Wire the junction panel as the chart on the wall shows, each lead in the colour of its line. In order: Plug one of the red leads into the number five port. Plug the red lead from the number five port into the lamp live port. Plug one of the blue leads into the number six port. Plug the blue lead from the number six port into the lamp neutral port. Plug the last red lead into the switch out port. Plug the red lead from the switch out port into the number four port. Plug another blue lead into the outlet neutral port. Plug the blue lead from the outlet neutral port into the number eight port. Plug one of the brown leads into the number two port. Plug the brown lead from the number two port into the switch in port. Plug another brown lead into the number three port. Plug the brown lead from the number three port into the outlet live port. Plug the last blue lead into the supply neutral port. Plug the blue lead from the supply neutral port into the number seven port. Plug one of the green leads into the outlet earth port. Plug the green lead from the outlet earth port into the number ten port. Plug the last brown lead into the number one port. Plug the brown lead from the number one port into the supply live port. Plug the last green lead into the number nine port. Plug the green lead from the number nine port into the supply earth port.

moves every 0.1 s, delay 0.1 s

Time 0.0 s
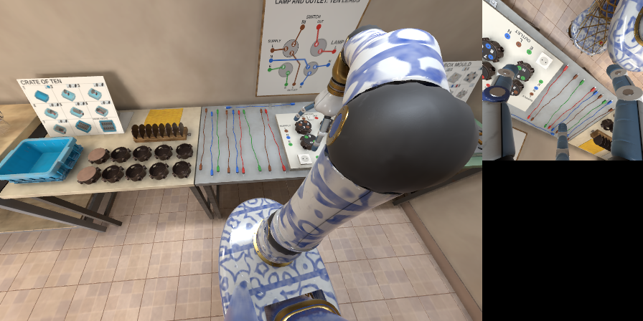C556 R564597347500600500402500478142t500418647i571541647m429541647e533525273 E487556

hold
B502496498
B508486492
B515474484
B521462478
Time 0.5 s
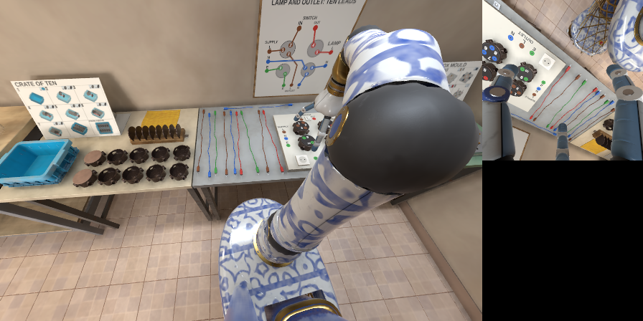C556 R564597348500600500402500478142t500418647i571541647m429541647e532525272 E487556

B525455473
B527451471
B527450470
B525455473
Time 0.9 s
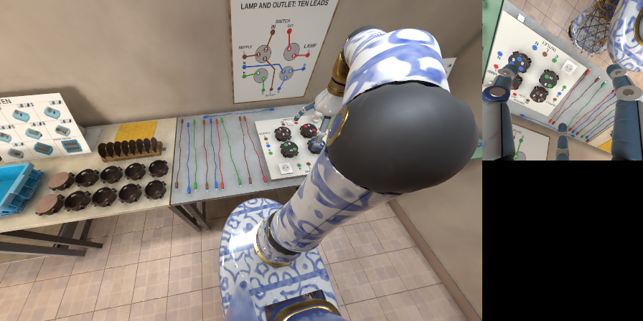C556 R564597347500600500402500478142t500418647i571541647m429541647e531525270 E487556

B521462478
B515474485
B508487492
hold
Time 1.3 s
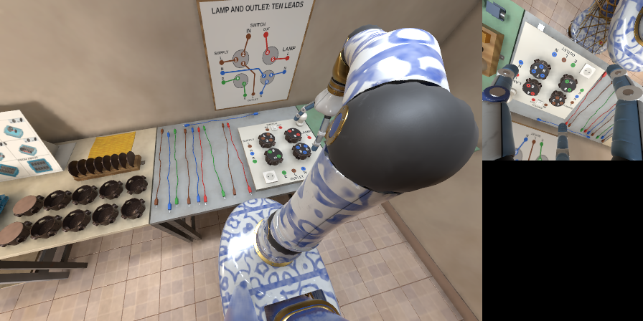C556 R564597347500600500402500478142t500418647i571541647m429541647e532525272 E487556

hold
hold
hold
hold
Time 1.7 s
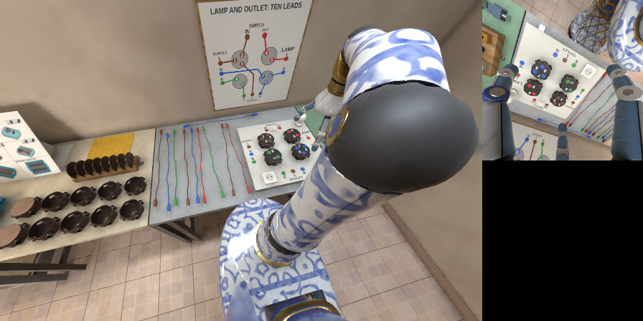C556 R564597347500600500402500478142t500418647i571541647m429541647e533525272 E487556

E501500
E514497
E541492
E569486
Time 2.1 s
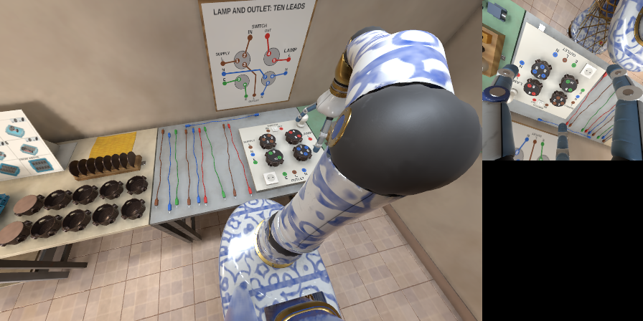C556 R567597345500600500402500481142t500418647i571541647m429541647e534525271 E489556

E585483
E579484
E554489
hold
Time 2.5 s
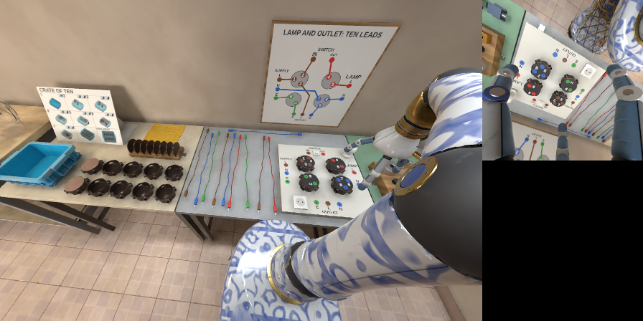C552 R601598316500600500401500514142t500418647i571541647m429541647e546526257 E508552

hold
hold
hold
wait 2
R496503501499502500500t500503500i498499500m502499500
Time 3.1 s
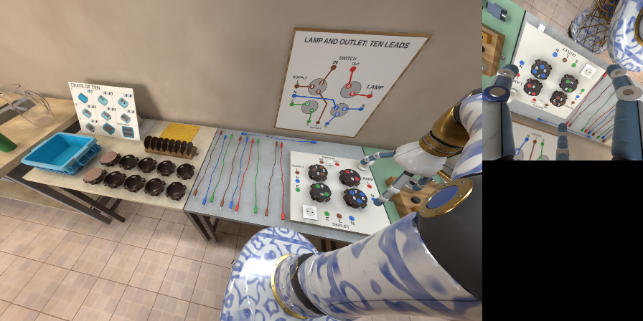C551 R606599309500600500402500520142t500418647i571541647m429541647e547526253 E512552

R491507502497504499500t500508500i493496500m507496500
R486511503496506498500t500512500i490494500m510494500
R482514503495508498500t500511500i491495500m509495500
R479517504494509497500t500508500i491495500m509495500
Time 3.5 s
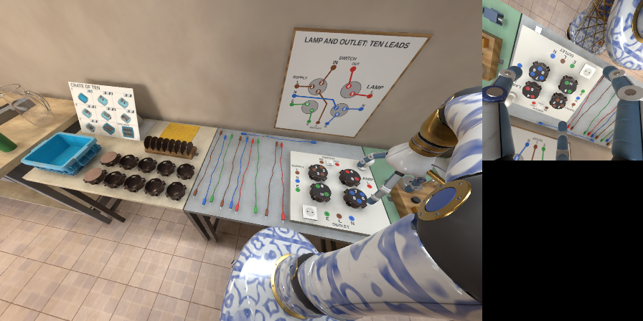C552 R603602310502600497403502525132t500426647i564537647m436537647e546526253 E512552

R477519505494510496500t500506500i491495500m509495500
R476519505494511496500t500505500i491495500m509495500
R476519505493511496500t500505500i491495500m509495500
R476520505493511496500t500506500i491495500m509495500
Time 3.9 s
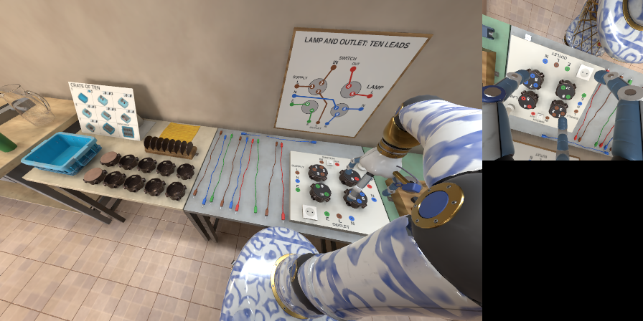C551 R593609311506599487409510539109t500436647i553531647m447531647e546526254 E512552

R475520505494511496500t500507500i491494500m509494500
R476519505494510495500t500508500i490494500m509494500
R476519505494510495500t500508500i490494500m510494500
R476519505495510495500t500508500i490494500m510494500
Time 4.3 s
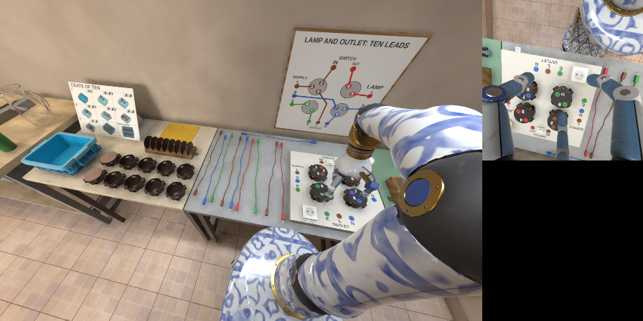C551 R583618313510597476417521552088t500444647i543525647m457525647e546527259 E512552

R476520504495510495500t500508500i489494500m511494500
R476519505494511494500t500509500i489494500m511494500
R476519505494510494500t500512500i489494500m511494500
R476520505495510494500t500512500i489493500m512494500
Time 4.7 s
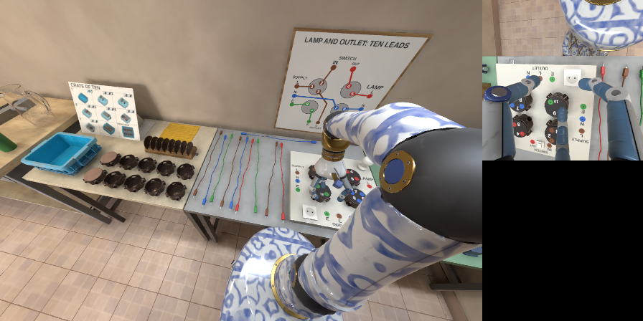C551 R572627315514593466429533562062t500454647i531518647m469518647e546528268 E512552

R476520505495510494500t500513499i490494499m511494499
R477519505495510493500t500513499i494497499m506497499
R476519505495510493500t500513500i496498500m504497500
R476520505496509493500i499500500m501499500
